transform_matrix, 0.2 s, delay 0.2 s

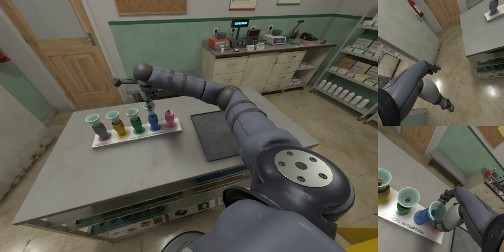R 656 -260 190, 0 0 -100, 90 -43 0, 52, tips 15 11 125, 23 79 126, 6 78 126, -10 41 59, -22 40 53. L 349 506 295, 0 0 -100, -100 0 0, 96, tips 15 12 123, 21 -106 124, 4 -106 125, -13 -107 122, -28 -104 102. Base. Head -41 45. Camera 112 -53 579, 54 -46 -70, -65 -76 0
right matrix: 0.428 0.904 0.001 0.656 0.904 -0.428 0.003 -0.260 0.003 0.000 -1.000 0.190; gripper: 0.052; thumb: 0.015 0.011 0.125; index: 0.023 0.079 0.126; middle: 0.006 0.078 0.126; ring: -0.010 0.041 0.059; little: -0.022 0.040 0.053
left matrix: 0.000 -1.000 -0.001 0.349 -1.000 0.000 0.000 0.506 0.000 0.001 -1.000 0.295; gripper: 0.096; thumb: 0.015 0.012 0.123; index: 0.021 -0.106 0.124; middle: 0.004 -0.106 0.125; ring: -0.013 -0.107 0.122; little: -0.028 -0.104 0.102
base: 0.000 0.000 0.000
head: -0.708 0.781

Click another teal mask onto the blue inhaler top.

right matrix: 0.428 0.904 0.005 0.655 0.904 -0.427 0.029 -0.260 0.029 -0.007 -1.000 0.183; gripper: 0.037; thumb: 0.015 0.017 0.124; index: 0.023 0.076 0.125; middle: 0.006 0.075 0.125; ring: -0.010 0.041 0.060; little: -0.021 0.040 0.053
left matrix: 0.000 -1.000 0.000 0.349 -1.000 0.000 0.000 0.505 0.000 0.000 -1.000 0.295
